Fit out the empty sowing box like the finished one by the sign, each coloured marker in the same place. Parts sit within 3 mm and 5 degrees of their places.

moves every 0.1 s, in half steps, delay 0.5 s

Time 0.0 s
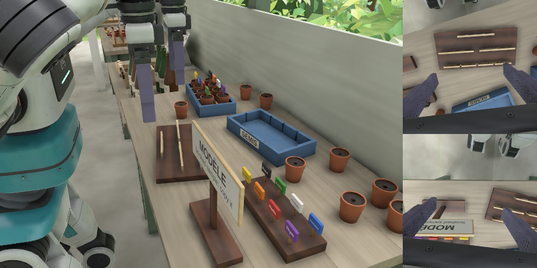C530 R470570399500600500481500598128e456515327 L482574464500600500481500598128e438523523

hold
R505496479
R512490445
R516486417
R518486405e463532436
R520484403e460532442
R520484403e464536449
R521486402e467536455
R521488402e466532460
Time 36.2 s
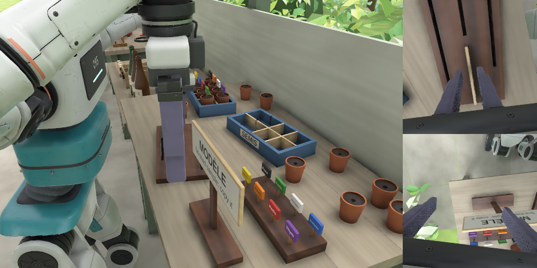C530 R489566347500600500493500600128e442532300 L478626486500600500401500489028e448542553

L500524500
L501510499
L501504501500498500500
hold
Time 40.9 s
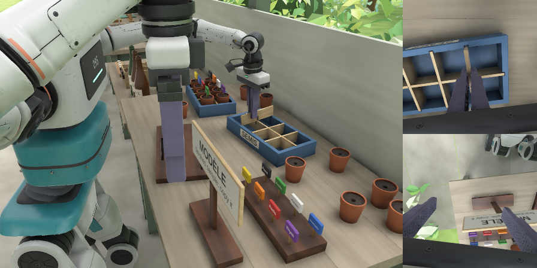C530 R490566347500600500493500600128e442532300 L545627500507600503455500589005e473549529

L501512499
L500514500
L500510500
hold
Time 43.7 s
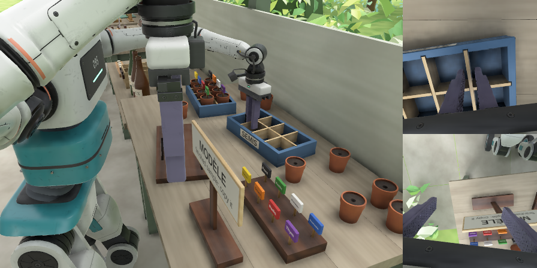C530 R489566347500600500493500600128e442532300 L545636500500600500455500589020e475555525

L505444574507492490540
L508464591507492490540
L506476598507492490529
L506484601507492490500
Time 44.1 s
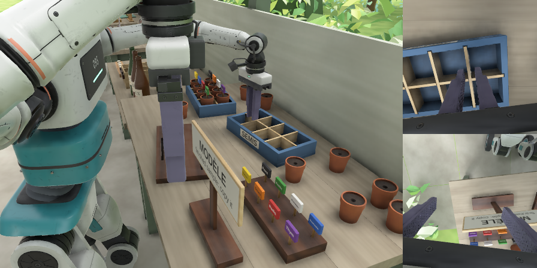C530 R490566347500600500493500600128e442532300 L546623503503600502453500588020e474548527

L507490599507492490500
L509494601507492490500
L509498601509494489500
L507500602509492489500
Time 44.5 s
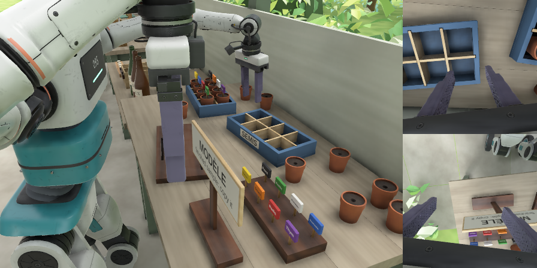C530 R490566347500600500493500600128e442532300 L547614522510599508447498585060e467543535

L507500602507492490500
L509500601507492490500
L507502599508492488500
L506510598508492488500
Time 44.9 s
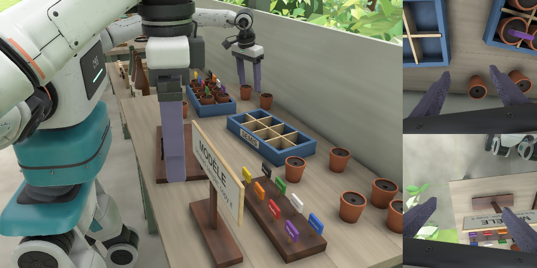C530 R490566347500600500493500600128e442532300 L548612544517598514442498582077e462544542

L507520597508492488500
L507530578507494490500
L505538550506496492500e498516504
L503532524505496493500
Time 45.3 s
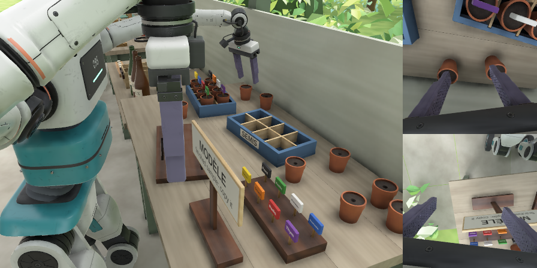C530 R490566347500600500493500600128e442532300 L550612567523595521437499578077e459547545

hold
hold
L501500499
hold
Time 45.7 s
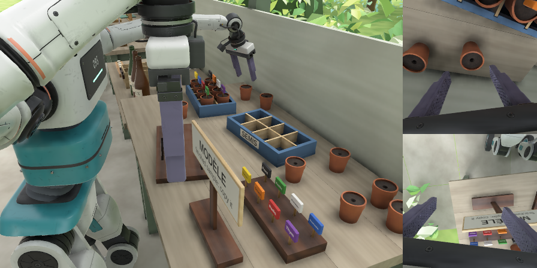C530 R490566347500600500493500600128e442532300 L551619584529592526434500575077e459551546

hold
L500520500
L500540497
L501546499
L500540500500500500460
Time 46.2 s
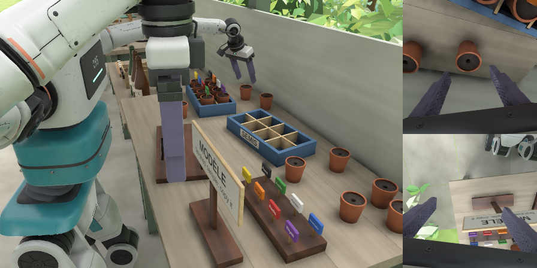C530 R489566347500600500493500600128e442532300 L551620585530591528433500574077e458552547

L500524500500500500460
L500510500500500500460
L500504500500500500460
L500502500500500500490
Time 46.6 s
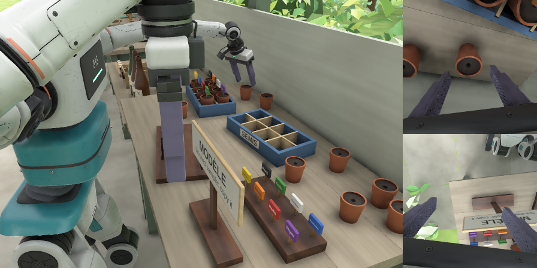C530 R489566347500600500493500600128e442532300 L551626585530591527433500574077e459555546

L500502500500500500490
L500502500500500500490
hold
hold
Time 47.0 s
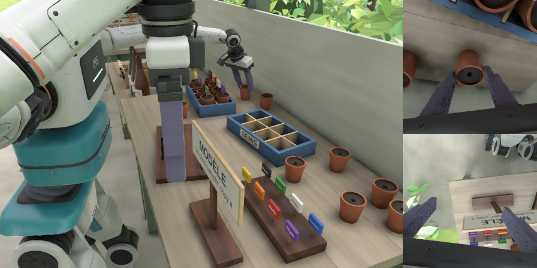C530 R489566347500600500493500600128e442532300 L551631585530591528433500574055e460556546

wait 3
L500492500
L500476497
L501446486500494500500
L501426469500486500500
L502432443500482500500
L503450424500482500500
L502466414500482500500
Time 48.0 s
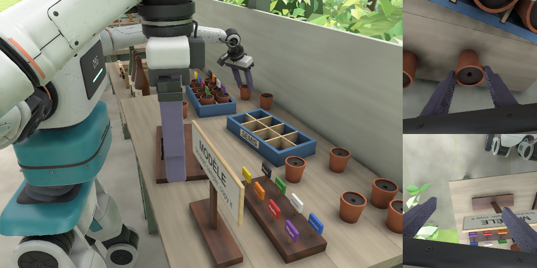C530 R490566347500600500493500600128e442532300 L551629585530591528433500574055e459555547

L504478410499482501500
L504488407499482501500e524478470
L504494404500482500500
L503496405500482500500
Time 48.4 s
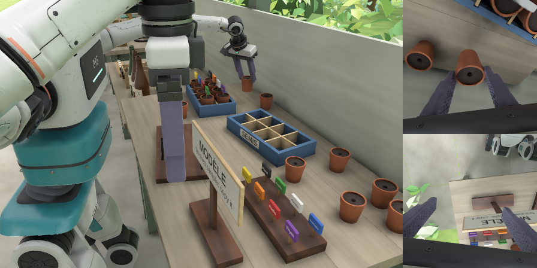C530 R489566347500600500493500600128e442532300 L552615573527591531424500565055e459547546

L504498407500482500500
L504498407499482499500
L503500405497482500500
L503502405499484501500
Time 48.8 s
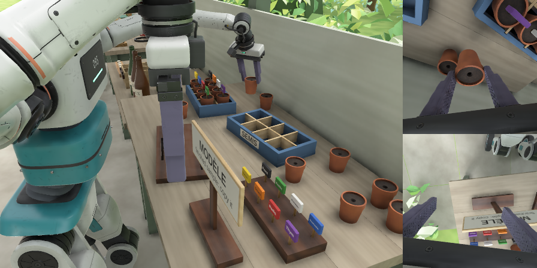C530 R490566347500600500493500600128e442532300 L552611552522591535416500554055e464542540

L504506410500484500500
L501514431500486500500
L500520456500490500500
L501514477
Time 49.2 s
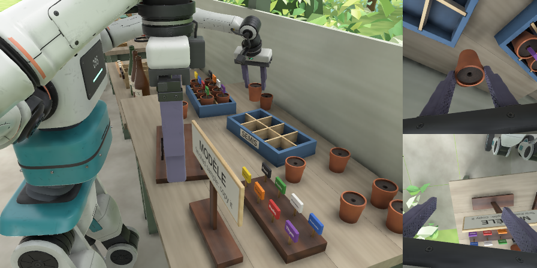C530 R490566347500600500493500600128e442532300 L553611531517591537409500541055e471541530

hold
hold
hold
hold
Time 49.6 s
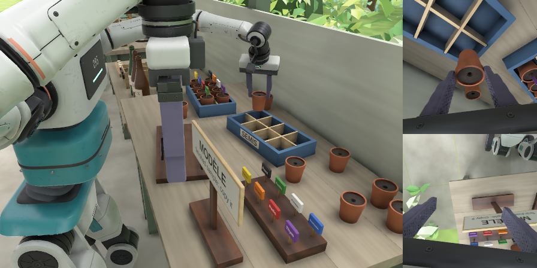C530 R490566347500600500493500600128e442532300 L554614516513591539405500531055e477543519

L500516500
L501536499
L500546500
L500544500
L500536500
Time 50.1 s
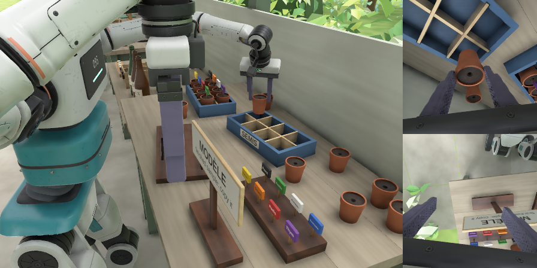C530 R490566347500600500493500600128e442532300 L554615515513591539405500531055e477543519

L500528500
L500514500
L500506500
hold
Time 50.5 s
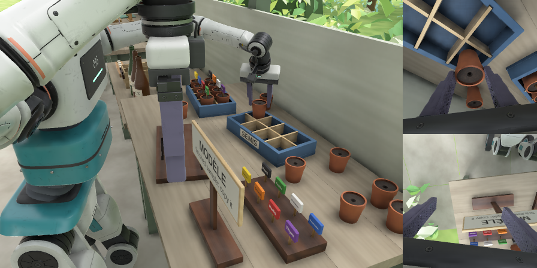C530 R490566347500600500493500600128e442532300 L554623515513591539405500531055e478548518

hold
hold
L500502500500500500510
hold
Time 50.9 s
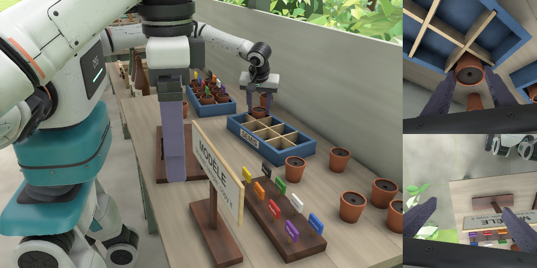C530 R489566347500600500493500600128e442532300 L554628515513591539405500531055e478549518

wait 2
L500486500
L500462500
L508450517503502497512
L518456549507508496500
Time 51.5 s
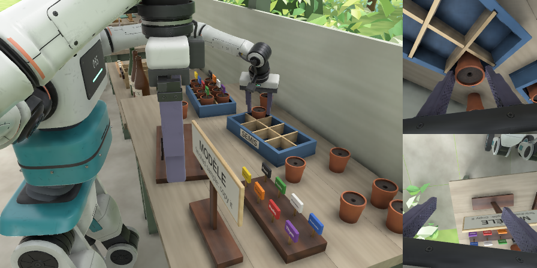C530 R489566347500600500493500600128e442532300 L554628515513591539405500531065e478550518

L527472573509514495500
L532486585509516495500e489494524
L533494589512516495500
L533496589512514495500
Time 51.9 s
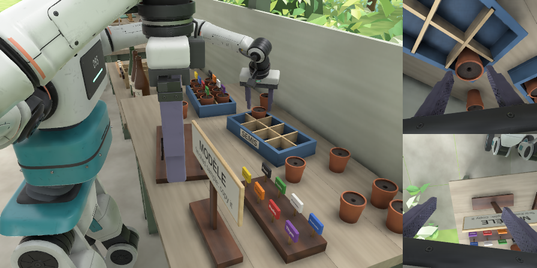C530 R489566347500600500493500600128e442532300 L555621516514591540405501532077e478546519

L533500589512514495500
L533504589512514495500
L528508575510514493500
L519516553509510495500
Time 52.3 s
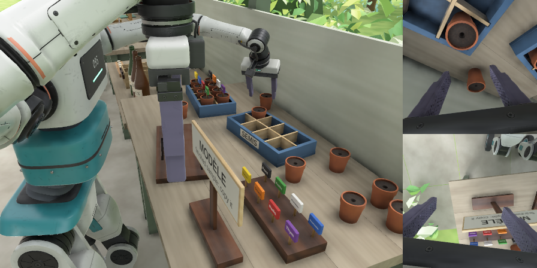C530 R489566347500600500493500600128e442532300 L561617534522587544409501542077e475545524

L513516532506506497500
hold
hold
hold
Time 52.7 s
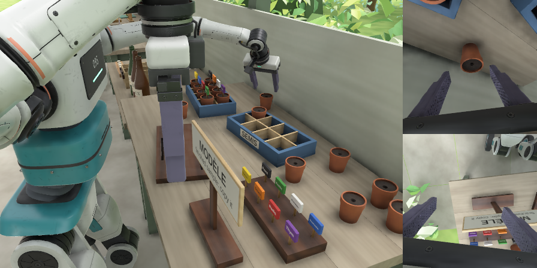C530 R490566347500600500493500600128e442532300 L568618553530583548415500552077e474549527

L499500501
L500512500
L501530499
L501542499
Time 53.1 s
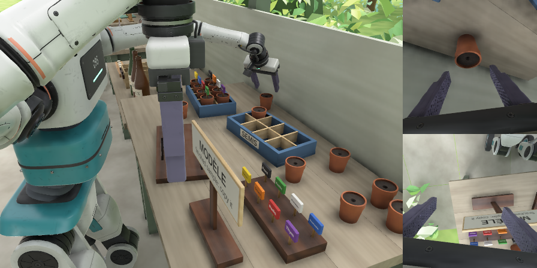C530 R490566347500600500493500600128e442532300 L570620557532581549416500554077e474551527

L500544500
L500532500500500500460
L500518500500500500460
L500508500500500500460
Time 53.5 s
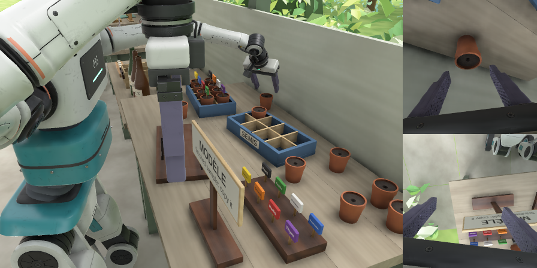C530 R489566347500600500493500600128e442532300 L570623557532581549416500554077e475553527

hold
L500500500500500500460
L499500499500500500490
L499500499500500500490
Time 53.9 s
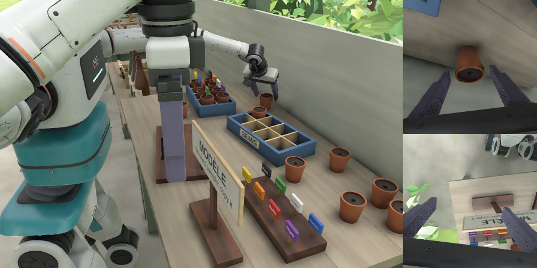C530 R490566347500600500493500600128e442532300 L570630557532581549416500554077e475557525

L500500500500500500490
hold
hold
hold
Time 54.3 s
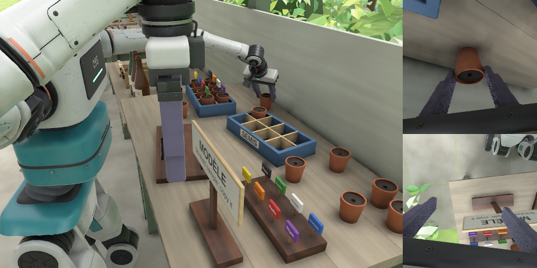C530 R490566347500600500493500600128e442532300 L569631557532581549416500554056e475557526

L500488500
L501472499
L499440496500496500500
L498414489500494500500
L495406474500492500500
L493414457500490500500
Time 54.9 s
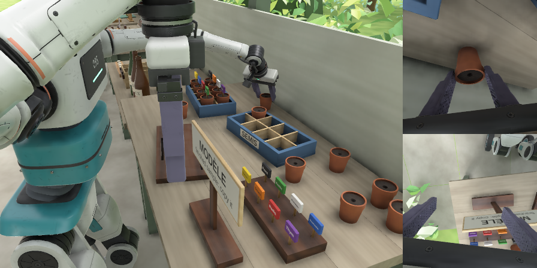C530 R489566347500600500493500600128e442532300 L569630557532581549416500554056e475557526

L491428437500490500500
L491444422500492500500
L488462413500490500500
L488478408500490500500
